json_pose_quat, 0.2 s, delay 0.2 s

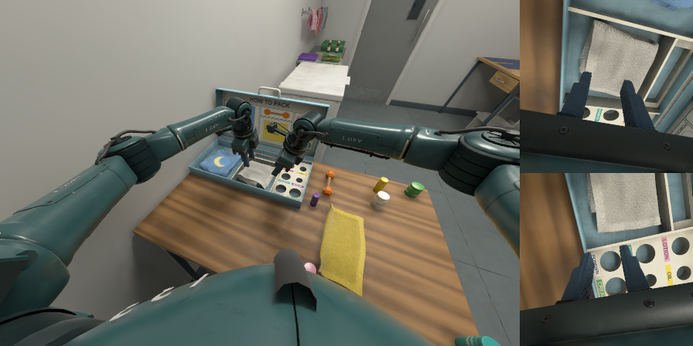R 555 13 139, 19 32 -93, 96 -24 11, 33. L 609 124 120, 9 -9 -99, 96 -24 11, 37. Base. Head 8 45. Camera 110 11 557, 70 10 -71, 14 -99 0
{"right": {"position": [0.555, 0.013, 0.139], "rotation": [0.068, -0.768, -0.612, -0.179], "gripper": 0.033}, "left": {"position": [0.609, 0.124, 0.120], "rotation": [0.063, 0.787, 0.614, 0.008], "gripper": 0.037}, "base": [0.000, 0.000, 0.000], "head": [0.140, 0.785]}

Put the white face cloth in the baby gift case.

{"right": {"position": [0.508, 0.010, 0.131], "rotation": [0.078, -0.770, -0.610, -0.173], "gripper": 0.037}, "left": {"position": [0.599, 0.124, 0.095], "rotation": [0.044, 0.788, 0.614, 0.013]}, "base": [0.000, 0.000, 0.001], "head": [0.142, 0.785]}
